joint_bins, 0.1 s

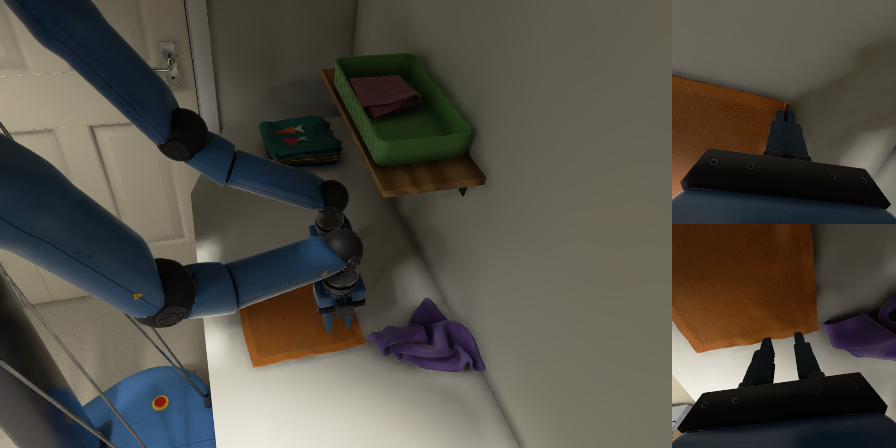R joints -16 18 66 0 -82 106, 529 -86 880, 3 0 -100, 100 0 3, 30. L joints -14 28 42 -6 -67 -74, 572 112 838, 9 7 -99, 100 -1 8, 3. Torso joints 842. Base. Camera 304 -658 1759, 24 68 -70, 96 -27 7

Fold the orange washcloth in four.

128 128 128 128 128 128 81 128 128 129 128 128 128 0 128 128 128 128
